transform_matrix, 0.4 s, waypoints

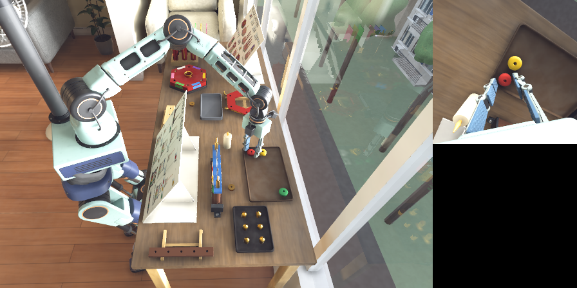R 588 -142 35, 0 0 -100, 40 -92 0, 44. Base. Camera 140 -758 921, 27 60 -75, 92 -39 2
matrix: 0.918 0.397 -0.003 0.588 0.397 -0.918 -0.004 -0.142 -0.005 0.002 -1.000 0.035; gripper: 0.044
base: 0.000 0.000 0.000

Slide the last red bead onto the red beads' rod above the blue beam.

matrix: 0.918 0.398 -0.004 0.588 0.398 -0.918 -0.004 -0.142 -0.005 0.002 -1.000 0.035; gripper: 0.028
